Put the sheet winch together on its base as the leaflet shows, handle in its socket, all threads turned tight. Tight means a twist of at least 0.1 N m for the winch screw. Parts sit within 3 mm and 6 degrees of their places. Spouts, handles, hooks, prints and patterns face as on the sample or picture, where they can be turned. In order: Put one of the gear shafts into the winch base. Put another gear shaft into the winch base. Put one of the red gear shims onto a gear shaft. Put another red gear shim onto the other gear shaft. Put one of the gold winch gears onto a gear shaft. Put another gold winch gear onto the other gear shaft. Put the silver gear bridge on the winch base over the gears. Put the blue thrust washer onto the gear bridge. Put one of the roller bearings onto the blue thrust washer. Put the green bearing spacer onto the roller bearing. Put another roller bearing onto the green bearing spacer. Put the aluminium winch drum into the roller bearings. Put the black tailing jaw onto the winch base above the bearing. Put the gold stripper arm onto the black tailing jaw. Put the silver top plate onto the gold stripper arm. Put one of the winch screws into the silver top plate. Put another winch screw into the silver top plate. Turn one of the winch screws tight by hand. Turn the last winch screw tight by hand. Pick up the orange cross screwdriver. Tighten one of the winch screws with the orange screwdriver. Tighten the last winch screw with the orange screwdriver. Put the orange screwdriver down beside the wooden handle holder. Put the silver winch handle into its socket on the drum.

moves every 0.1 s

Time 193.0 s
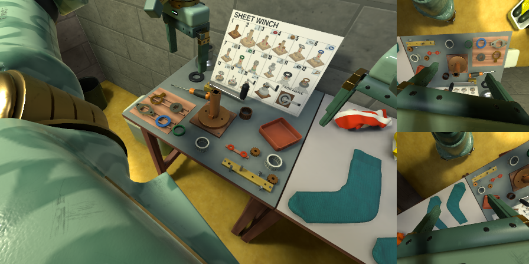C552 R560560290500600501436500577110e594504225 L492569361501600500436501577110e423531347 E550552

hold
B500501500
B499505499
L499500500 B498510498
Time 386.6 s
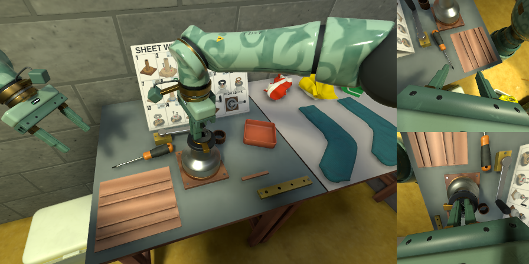C546 R496592337500600501466499594010e557524298 L424589329556581484473499404063e370531271 E506546

R500500499500554500500
R500500499500554500500
R500500498500553500500
R500500498501553500500
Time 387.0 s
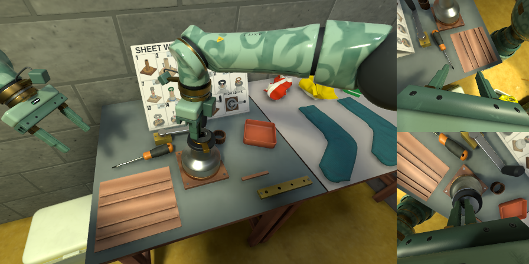C546 R496592337500600501544499590010e557526299 L424589329556581484473499404063e370531271 E506546

R500499498501553500500
R500499498500553500500
R500499498500553500500e502507501
R500499498500553500500
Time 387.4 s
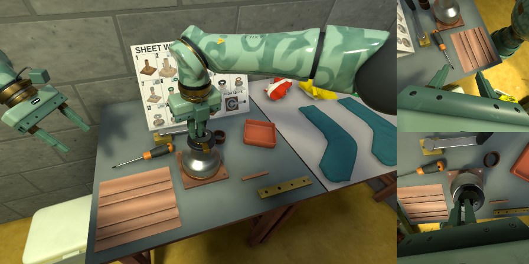C546 R496592337501600501595499532010e558527299 L424589329556581484473499404063e370531271 E506546

R500499498500553501500
R500499498500554501500
R500499498500554500500
R500499498500553500500
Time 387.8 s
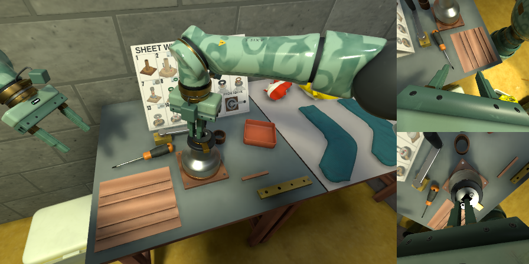C546 R497592337500600501593500463010e559530299 L424589329556581484473499404063e370531271 E506546

R499499498500553500500
R499499498500553500500
R499499498500553501500
R499499498500553501500
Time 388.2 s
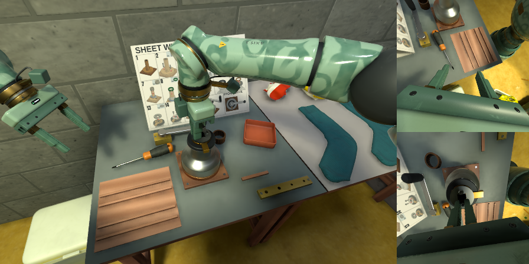C546 R497592337500600501529501404010e559532300 L424589329556581484473499404063e370531271 E506546

R499499498500553500500
R499499498500553500500
R499499498500552501500
R499499498500546501500
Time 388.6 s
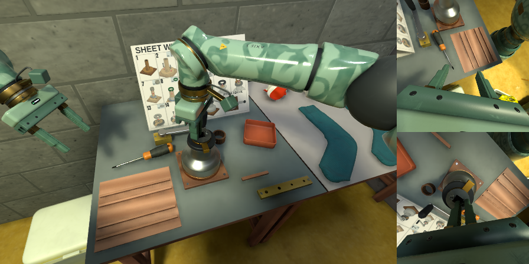C546 R497592337500600501453501412010e559534300 L424589329556581484473499404063e370531271 E506546

R499499498500536500500
R499499499500520500500
R499499499500507500500
hold
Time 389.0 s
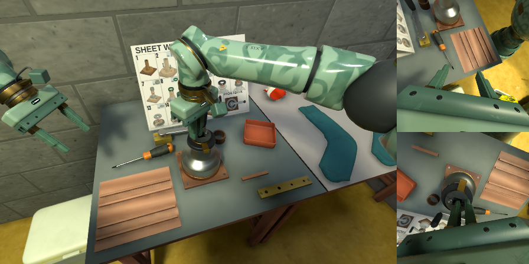C546 R497592337501600500432501427010e559536300 L424589329556581484473499404063e370531271 E506546

hold
R499499499500499501510
R499499499500499501508
hold
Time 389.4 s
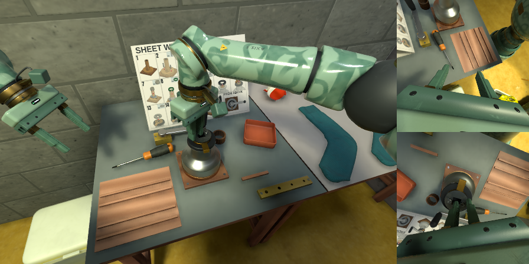C546 R496592337500600500432500427018e559536300 L424589329556581484473499404063e370531271 E506546

hold
R501500499501498500500
R500499499500486500500
R500499500500471500500
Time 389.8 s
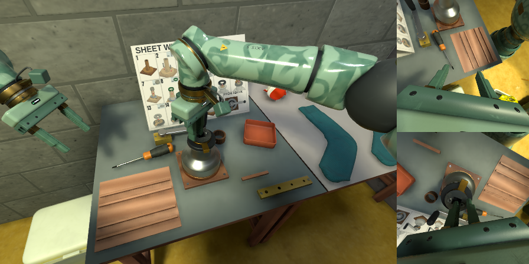C546 R496592337500600500444500417018e559535300 L424589329556581484473499404063e370531271 E506546

R500499500500458500500
R501499499500451500500
R500499499500448500500
R500500499500447500500
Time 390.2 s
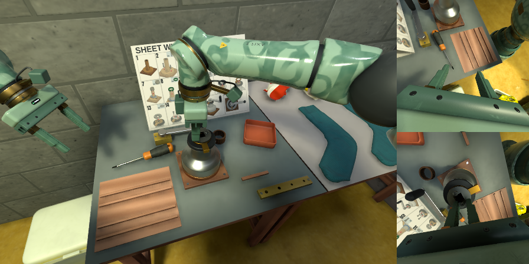C546 R496592337500600501513501401018e559533300 L424589329556581484473499404063e370531271 E506546

R500499500500447500500
R500499500500447500500
R500499500500446500500
R501499499500446500500
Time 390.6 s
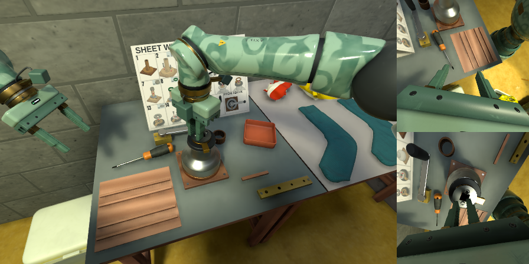C546 R496592337500600500574500433018e558530299 L424589329556581484473499404063e370531271 E506546

R501500499500447500500
R500500499500447500500
R500499500500447500500
R500499500500447500500
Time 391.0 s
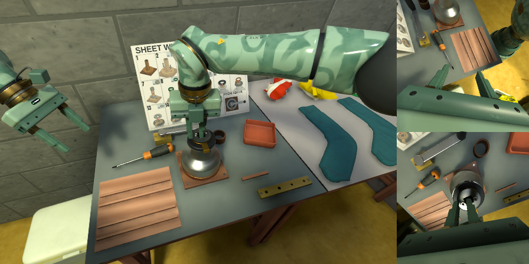C546 R496592337500600501599500517018e558528299 L424589329556581484473499404063e370531271 E506546

R500499500500447500500
R500499499500447500500
R500499499500447500500
R500499499500447500500
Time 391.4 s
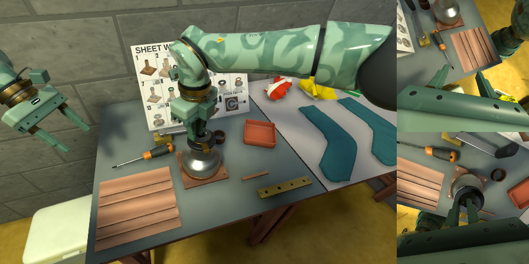C546 R496592337500600501557499582018e558526299 L424589329556581484473499404063e370531271 E506546

R501500500500446500500
R500500500499446500500
R500499499499447500500
R500499499500447500500
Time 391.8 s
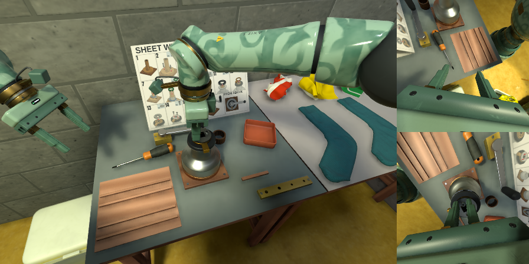C546 R496592337500600501480500598018e557525298 L424589329556581484473499404063e370531271 E506546

R500500499500447500500
R500500500500447500500
R500499500500447500500
R500499499500447500500
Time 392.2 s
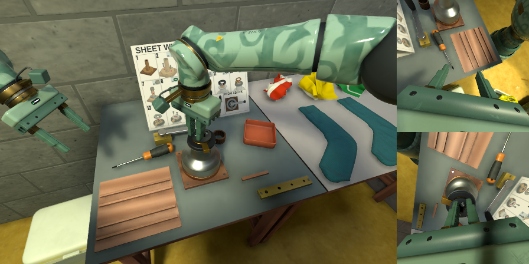C546 R496592337500600501416500554018e557523298 L424589329556581484473499404063e370531271 E506546

R500499499499447500500
R501499500499448500500
R501500500500454500500
R500500499500464500500
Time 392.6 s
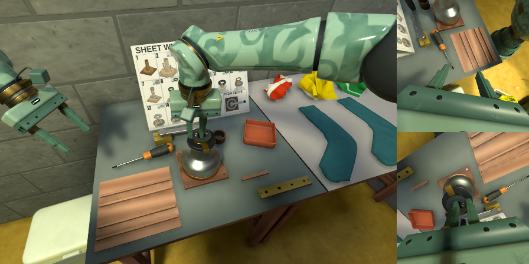C546 R496592337500600501401500485018e557523298 L424589329556581484473499404063e370531271 E506546

R500499499500479500500
hold
hold
R500500500500500500482
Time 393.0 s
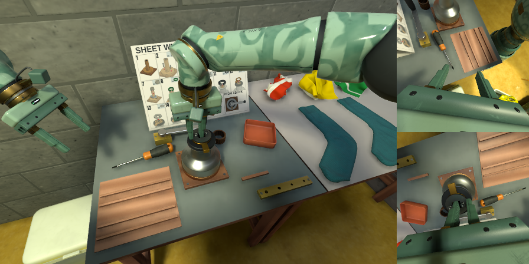C546 R496592337500600501404500473018e556523298 L424589329556581484473499404063e370531271 E506546

hold
hold
hold
R500499499500503500500
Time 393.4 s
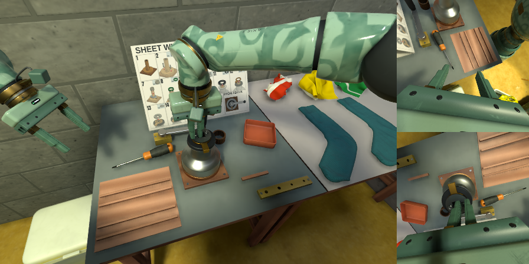C546 R496592337500600501404500474010e556523298 L424589329556581484473499404063e370531271 E506546

R500499499500515500500
R500499499500529500500
R500499499500541500500
R500499499500549500500
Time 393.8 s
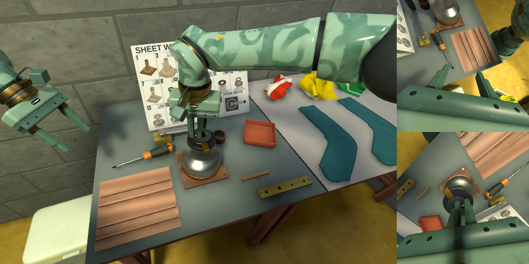C546 R496592337500600500402500522010e556523298 L424589329556581484473499404063e370531271 E506546

R500499499501552500500e503505501
R500499499501553500500
R500499499500553500500
R500499499500553500500
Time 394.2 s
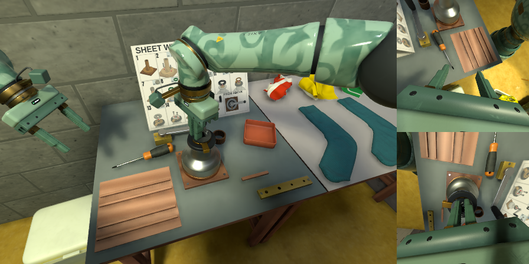C546 R496592337501600501447500585010e557525299 L424589329556581484473499404063e370531271 E506546

R500499499500553500500
R500499499500554500500
R500499499501554500500
R500499498501553500500
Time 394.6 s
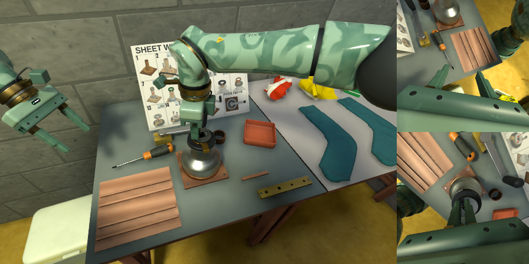C546 R496592337500600501525499597010e557526299 L424589329556581484473499404063e370531271 E506546

R500499498501553500500
R500499498500553500500
R500499498500553500500
R500499498500553500500
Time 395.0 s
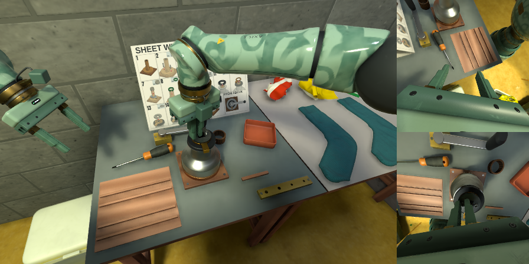C546 R496592337500600501586499550010e558527299 L424589329556581483473499404063e370531271 E506546

R500499498500553500500
R500499498500553500500
R500499498500553500500
R500499498500553500500
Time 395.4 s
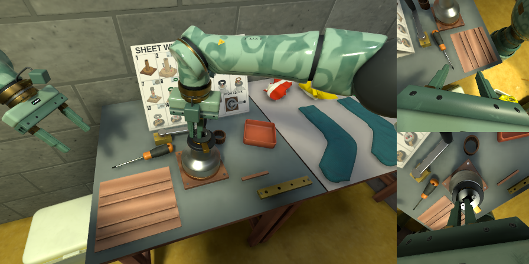C546 R496592337501600501596500473010e558529299 L424589329556581484473499404063e370531271 E506546

R500499498500553500500
R499499498500553500500
R499499498500554500500e502509501
R499499498501553500500
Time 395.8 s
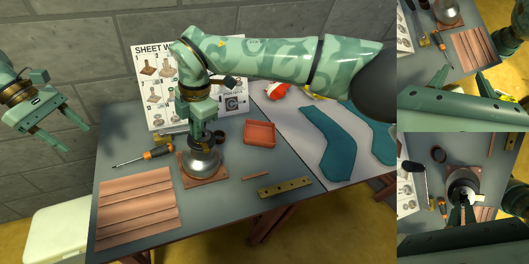C546 R497592337501600501556500417010e558531300 L424589329556581484473499404063e370531271 E506546

R499499498501553501500
R499499498500553501500
R499499498500553501500
R499499498500552500500
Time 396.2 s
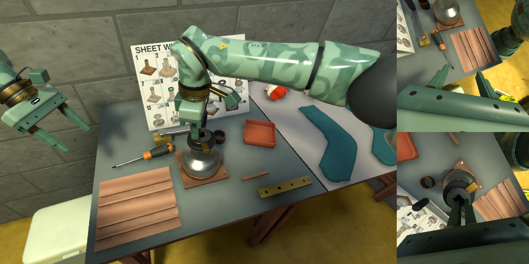C546 R497592337501600501470501404010e559534300 L424589329556581484473499404063e370531271 E506546

R499499498500546500500
R499499499500536501500
R499499499500520501500
R499499499500507500500
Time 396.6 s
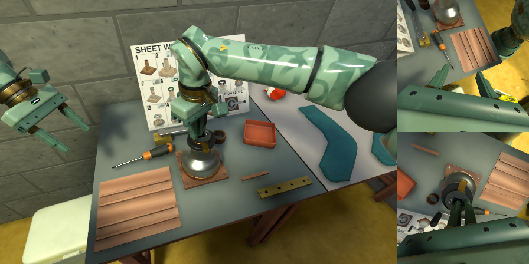C546 R497592337500600501433501426010e559536300 L424589329556581484473499404063e370531271 E506546

R499499499500501500500
hold
R499499499500499500510
R499499499500499500508
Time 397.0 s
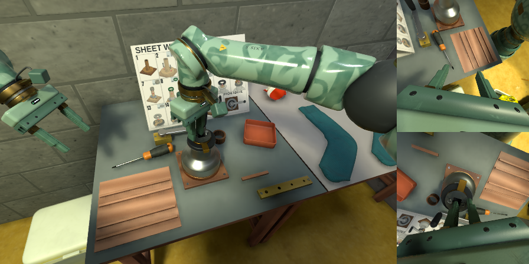C546 R496592337501600501432501426020e559536300 L424589329556581484473499404063e370531271 E506546

hold
hold
R501499499500498501500
R500499499500486500500
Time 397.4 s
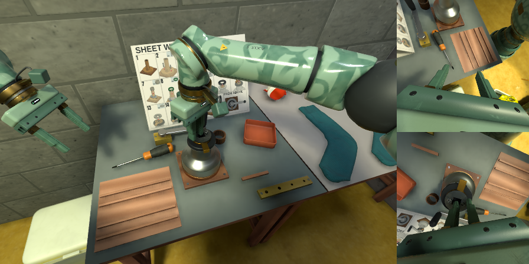C546 R496592337500600501435500424018e559536300 L424589329556581484473499404063e370531271 E506546

R500500500500471500500
R500500500500459500500
R501499500500451500500
R500499499500447500500
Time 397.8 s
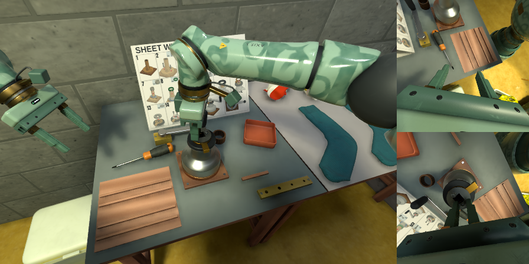C546 R496592337500600501494501400018e559533300 L424589329556581484473499404063e370531271 E506546

R500499499500447500500
R500499499500447500500
R500499499500447500500
R500499500500447500500
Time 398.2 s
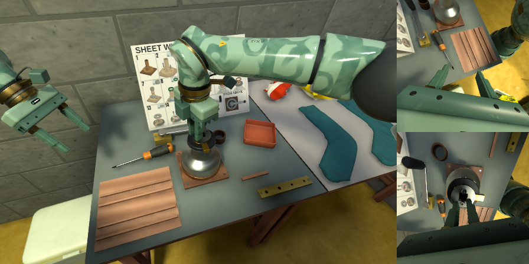C546 R496592337500600501567501426018e559531300 L424589329556581484473499404063e370531271 E506546

R500499500500447500500
R500500500500447500500
R501500499500446500500
R501499499500447500500
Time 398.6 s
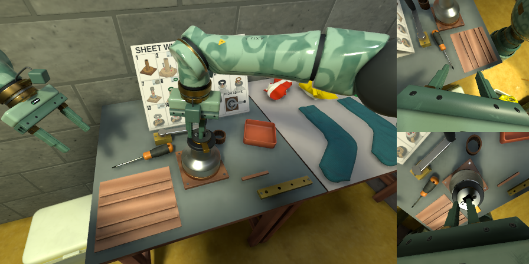C546 R496592337500600501600500497018e558528299 L424589329556581484473499404063e370531271 E506546

R501499499500447500500
R500499500500447500500
R500499500500447500500
R500499500500447500500
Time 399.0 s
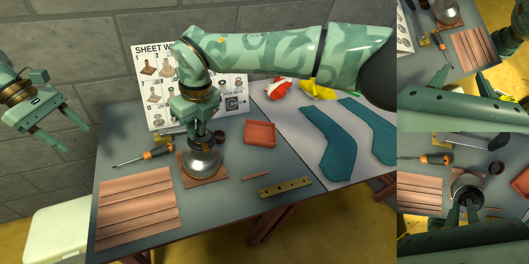C546 R496592337500600501572499570018e558526299 L424589329556581484473499404063e370531271 E506546

R500499499500446500500
R500500499500446500500
R500500499500447500500
R500499500500447500500
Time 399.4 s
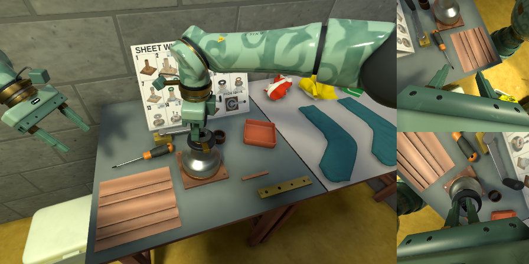C546 R496592337500600501500499600018e558525299 L424589329556581484473499404063e370531271 E506546

R500499500500447500500
R500499499500447499500
R500499499500447499500
R500500500499447500500
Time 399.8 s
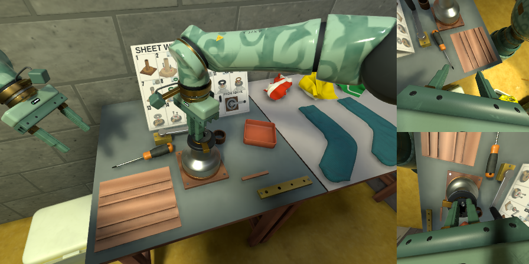C546 R496592337500600501428500570018e557523298 L424589329556581484473499404063e370531271 E506546

R500500500499447500500
R500500499500447500500
R500499499500448500500
R501499500500454500500
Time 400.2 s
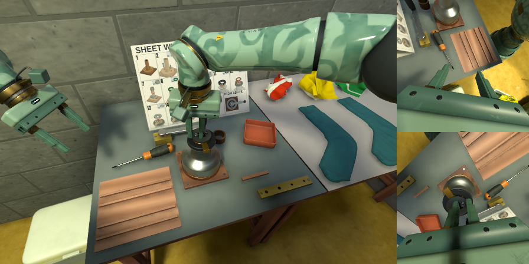C546 R496592337500600501400500499018e556523298 L424589329556581484473499404063e370531271 E506546

R501499500500464500500
R500499499500479500500
R500499499
hold
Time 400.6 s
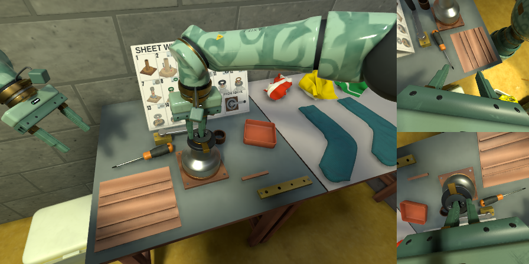C546 R496592337500600501404500473018e557522298 L424589329556581484473499404063e370531271 E506546

R500500500500501500482
hold
R500500499500500500500
hold
R500500499500502500500
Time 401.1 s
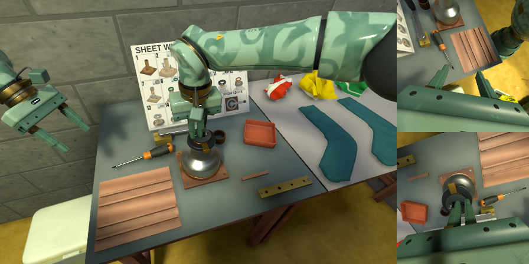C546 R497592337500600501404500473010e557522298 L424589329556581484473499404063e370531271 E506546

R500500499500514500500
R500500499500529500500
R500500499500541500500
R500500499500549500500
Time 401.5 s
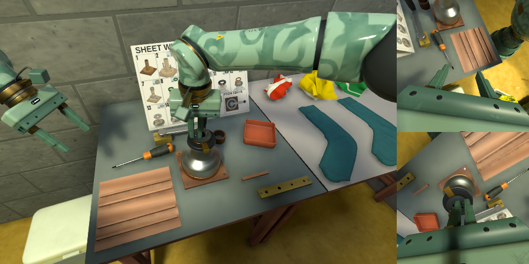C546 R496592337500600501401500512010e557523298 L424589329556581484473499404063e370531271 E506546

R500500499500553500500
R500500499500553500500
R500500499500553500500
R500500499500553500500e503506501
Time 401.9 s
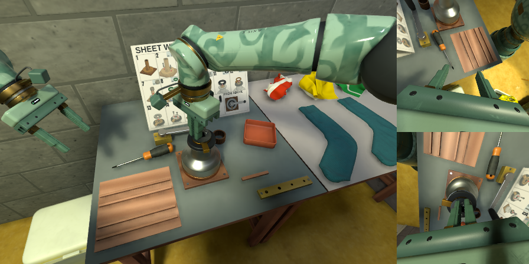C546 R496592337500600501439500579010e557523298 L424589329556581484473499404063e370531271 E506546

R500500499501553500500
R500500499501553500500
R500500499500553500500
R500500498500553500500
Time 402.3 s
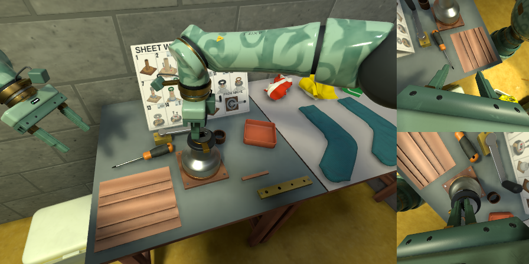C546 R496592337501600501514499599010e557525299 L424589329556581484473499404063e370531271 E506546

R500500498500553500500
R500499498500554500500
R500499498500554500500
R500499498501553500500
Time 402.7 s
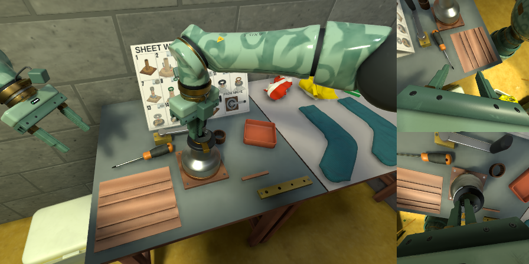C546 R496592337500600501581499559010e557526299 L424589329556581483473499404063e370531270 E506546

R500499498501553500500
R500499498500553500500
R500499498500553500500
R500499498500553501500
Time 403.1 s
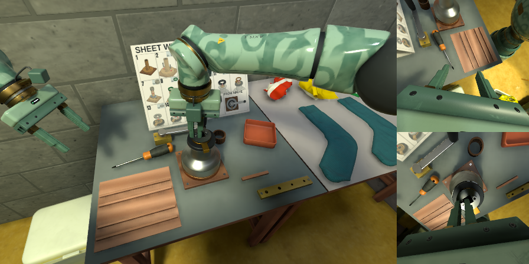C546 R496592337501600501599500483010e558528299 L424589329556581484473499404063e370531270 E506546

R500499498500553501500
R499499498500553500500e501510501
R499499498500553500500
R499499498500553501500
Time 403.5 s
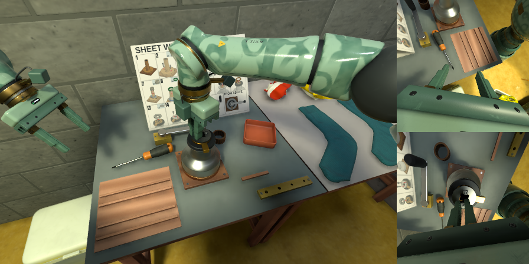C546 R497592337501600501557501418010e558531299 L424589329556581484473499404063e370531271 E506546

R499499498500554501500
R499499498500553501500
R499499498500553501500
R499499498500552501500
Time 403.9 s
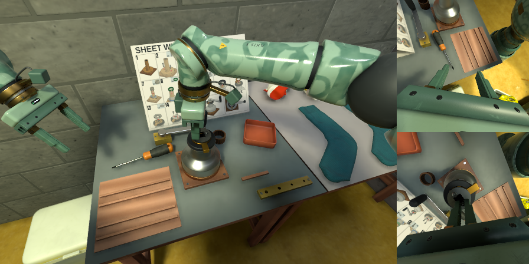C546 R497592337501600501480501402010e559534300 L424589329556581484473499404063e370531271 E506546

R499499498500546500500
R499499499500536500500
R499499499500520501500
R499499499500507501500
